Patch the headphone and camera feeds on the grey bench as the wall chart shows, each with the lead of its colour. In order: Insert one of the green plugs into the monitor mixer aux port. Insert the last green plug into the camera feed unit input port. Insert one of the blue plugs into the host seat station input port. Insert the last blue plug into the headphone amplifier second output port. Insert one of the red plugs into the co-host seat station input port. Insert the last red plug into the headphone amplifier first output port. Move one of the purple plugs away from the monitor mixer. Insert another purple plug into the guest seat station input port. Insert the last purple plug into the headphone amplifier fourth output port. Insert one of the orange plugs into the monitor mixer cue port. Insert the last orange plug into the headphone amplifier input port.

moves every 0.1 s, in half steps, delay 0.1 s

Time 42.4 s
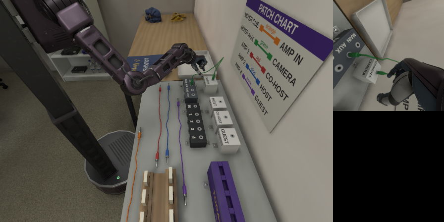C546 R545614429558578476536501593028t512511604i512567605m506536562r492534556l482533550e464587373

Re456536583
R497498500e466524571
R497500500e480512541
hold
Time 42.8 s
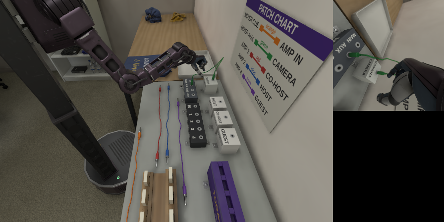C546 R545614429558578476536502593028t512511604i512567605m506536562r492534556l482533550e456594388

hold
R493486489498506499500
R485474477498514499500
R468474454498522499500
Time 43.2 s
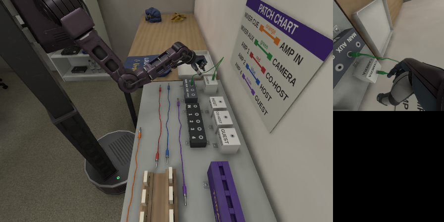C546 R544613428558578475537502593028t512511604i512567605m506536562r492534556l482533550e454595389

R455484431498528499500
R446496413497532497500e443520462
R445506409497534497500e438518453
R443514408497536497500e435514453
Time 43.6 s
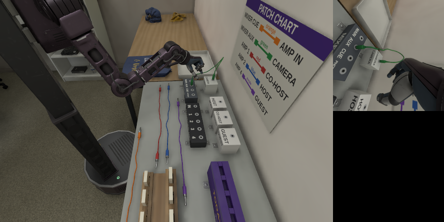C546 R536610415553577464553502585028t512511604i512567605m506536562r492534556l482533550e446598385

R444518407497538497500e437508447
R443520408497536497500e436504452
R446522408497536497500e440498447
R446524411497536497500e439496454
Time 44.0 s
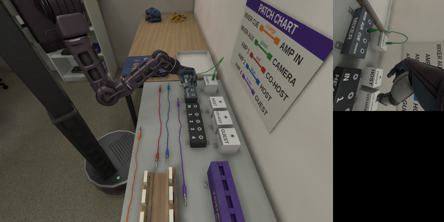C546 R525613395544575451573502569028t512511604i512567605m506536562r492534556l482533550e433600375

R446528408497536497500e442492451
R447530409497536497500e446486449
R449532410496536499500e450482450
R449534410496536499500e455480454
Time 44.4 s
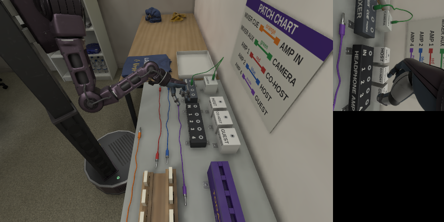C546 R514619376531574440587502548028t512511604i512567605m506536562r492534556l482533550e421599364

R449538413497536497500e453484465
R451542414497536497500e459482467
R452546416497536497500e468480469
R459550421497534497500e476484476
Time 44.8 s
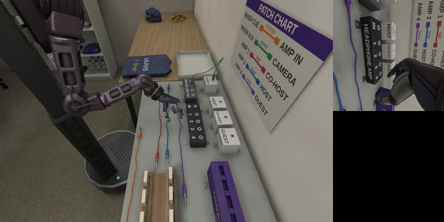C546 R503626357516572433597501525028t512511604i512567605m506536562r492534556l482533550e412595356

R462556429497532497500e485488483
R474552449497526500500e499494489
R485542467497520500500e507500498
R496524486
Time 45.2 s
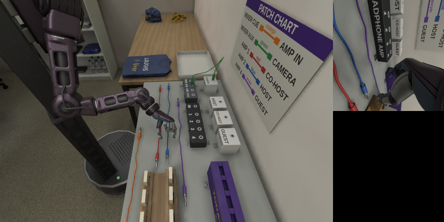C546 R495637342502571429600500503028t512511604i512567605m506536562r492534556l482533550e408592352

R500510497500504500500
hold
hold
hold
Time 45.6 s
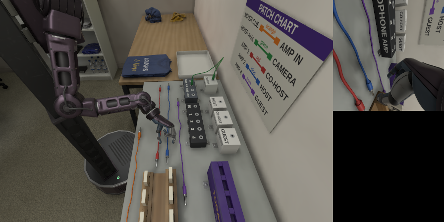C546 R495640340499571429600500499028t512511604i512567605m506536562r492534556l482533550e409593353

hold
hold
R500498503
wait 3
R501518493t500505500i500495500
R501538483498502499500
R499550482498504499500t500505500i500495500
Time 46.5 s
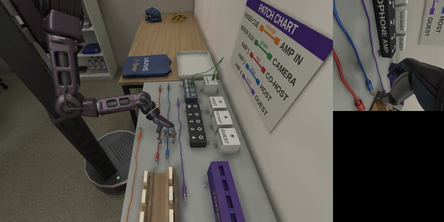C546 R495641340499571429600500499027t513512604i512566605m506536562r492534556l482533550e409593353

R500552487t500504500i500495500
R499542494t500504500i500495500
R498530499t500504500i500495500
R500514503t500504500i500495500
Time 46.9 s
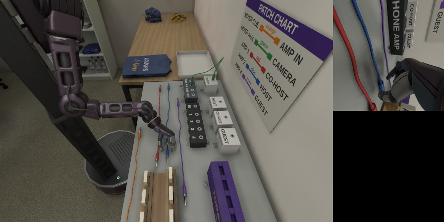C546 R495651337498570429600500497018t513518604i512559605m506536562r492534556l482533550e411594355

Rt500504500i500495500
Rt500504500i500495500
Rt500504500i501495500
Rt500504500i501495500
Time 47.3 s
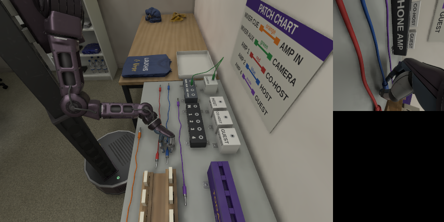C546 R495653337498570429600500497010t513522605i513553605m506536562r492534556l482533550e412595356

Rt500504500i501495500
Rt500505500i500495500
Rt500504499i500496499
Rt501512496i502488495m500500498r500500498l501500499
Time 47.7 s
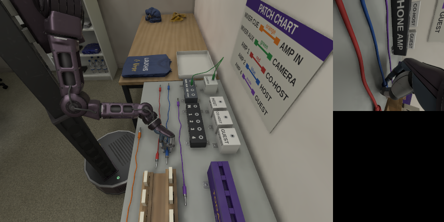C546 R495653337498570429600500497005t513525605i513549606m506536562r492534556l482533550e412595356

R500490503t502519492i504481491m500500497l501500498
R503474505503502500500t502520492i504481491r500500497
R513454513510504498500t502521492i504481491m500500497l501500498
R523442519521506493500m500500497r500500498l501500498
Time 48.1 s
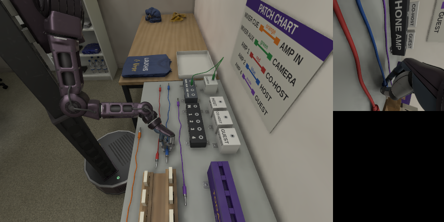C546 R495651337498571429600500497003t513527604i513548605m506536560r492534554l482533548e411594356

R534438528529508490500r500500498
R541438533533510488500m500500497r500500498l500500498
R546444539536512488500e534500496
R547450540536512488500m500500497r500500498l500500498
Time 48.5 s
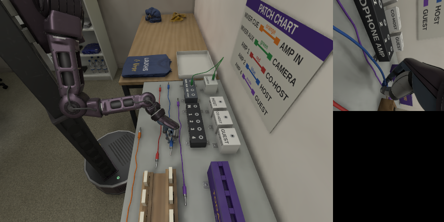C546 R501639342499582443599495491003t513527604i513547605m506537557r492534551l483533546e414594354

R550452543536512488500
R550456543536510488500r500500498l500501499
R552458544536510488500m500501499r500501498l500501499
R552462544536510488500
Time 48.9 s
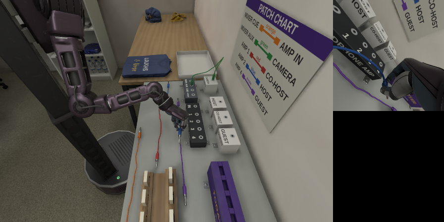C546 R511630351503594465598490481003t513527604i513547605m506537554r492534549l483533544e421595355

R553464545536512488500
R552466544536512488500
R553468545536510488500m500500499r499501499l500501499
R553470545536510488500
